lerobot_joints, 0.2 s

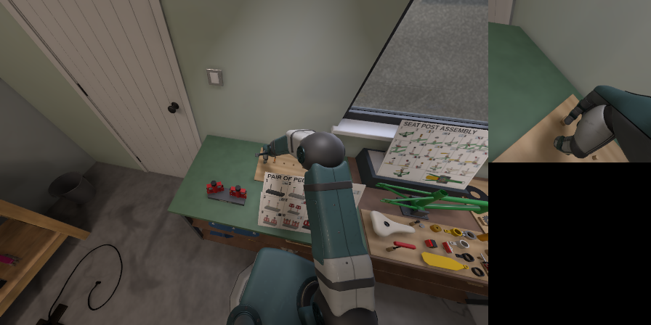R joints -31 52 88 5 7, 608 352 111, -8 4 -100, 90 42 -5, 13, tips 15 27 124, 15 67 126, 6 43 74. Torso joints 713. Base. Head 25 52. Camera 8 205 858, 56 26 -79, 42 -91 0
{"j1.pos": -31.0, "j2.pos": 52.4, "j3.pos": 88.1, "j4.pos": 5.4, "j5.pos": 7.3, "grip.pos": 14, "thumb_x.pos": 15.2, "thumb_y.pos": 27.0, "thumb_z.pos": 124.4, "index_x.pos": 15.4, "index_y.pos": 67.0, "index_z.pos": 125.6, "middle_x.pos": 6.0, "middle_y.pos": 43.3, "middle_z.pos": 74.3, "t1.pos": 713.0, "forward.pos": 0.0, "left.pos": 0.0, "turn_left.pos": 0.0, "pan.pos": 25.0, "tilt.pos": 52.0}

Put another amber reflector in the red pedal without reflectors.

{"j1.pos": -26.7, "j2.pos": 55.8, "j3.pos": 84.4, "j4.pos": 2.6, "j5.pos": 11.1, "grip.pos": 13, "thumb_x.pos": 15.2, "thumb_y.pos": 26.2, "thumb_z.pos": 124.4, "index_x.pos": 15.1, "index_y.pos": 67.1, "index_z.pos": 125.5, "middle_x.pos": 5.8, "middle_y.pos": 43.7, "middle_z.pos": 74.0, "t1.pos": 713.0, "forward.pos": 0.1, "left.pos": 0.0, "turn_left.pos": 0.0, "pan.pos": 24.9, "tilt.pos": 52.0}
